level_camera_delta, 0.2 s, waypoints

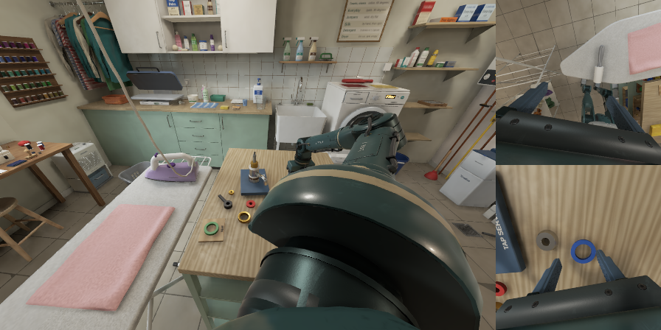R 236 509 624, -1 100 7, 98 0 17, 66. L -515 135 -149, 0 100 0, 53 0 85, 110. Base. Head -58 33. Camera 563, 0 55 84, 100 0 0

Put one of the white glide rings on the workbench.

R463461501519496504499 L500500500 B500500500
